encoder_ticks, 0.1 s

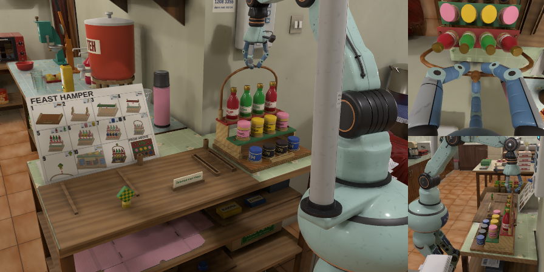R joints 15 28 68 0 76 -75, 554 -150 345, 2 -3 -100, 49 87 -2, 28, tips 0 -20 147, 16 9 147, -24 14 147. Torso joints 282. Base. Camera -483 810 634, 75 -53 -40, -56 -82 3
2217,2361,2817,2052,2913,1193,28,0,-20,147,16,9,147,-24,14,147,282,0,0,2048

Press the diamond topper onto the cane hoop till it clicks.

2217,2361,2817,2052,2913,1193,51,0,-33,147,28,16,146,-29,17,147,282,0,0,2048
